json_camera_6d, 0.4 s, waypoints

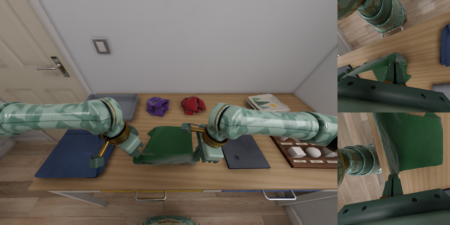R 106 159 435, -19 67 72, -1 -73 68, 2. L -119 149 422, 19 69 70, -82 -29 50, 2. Base. Head 0 46. Camera 598, 0 -70 -72
{"right": {"position": [0.106, 0.159, 0.435], "rotation": [-0.981, -0.125, -0.146, -0.008, -0.731, 0.682], "gripper": 0.002}, "left": {"position": [-0.119, 0.149, 0.422], "rotation": [-0.545, 0.668, -0.506, -0.817, -0.290, 0.498], "gripper": 0.002}, "base": [0.000, 0.000, 0.000], "head": [-0.001, 0.800]}

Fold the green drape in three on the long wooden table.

{"right": {"position": [0.106, 0.201, 0.443], "rotation": [-0.987, -0.114, -0.113, -0.008, -0.668, 0.744], "gripper": 0.000}, "left": {"position": [-0.119, 0.192, 0.431], "rotation": [-0.546, 0.611, -0.573, -0.823, -0.265, 0.502], "gripper": 0.001}, "base": [0.000, 0.000, 0.000], "head": [-0.002, 0.800]}
